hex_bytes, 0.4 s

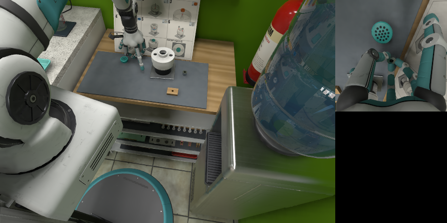R -151 671 795, 2 100 4, 76 -4 65, 15, tips 0 -15 145, 98 -32 141, 10 14 146, -9 12 146, -101 -33 140. Base. Camera 704, 1 83 55, 100 -2 0

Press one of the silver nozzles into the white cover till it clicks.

78C83552F7F080B779FEE8008008007BF818821800800800800800800800800800800800800
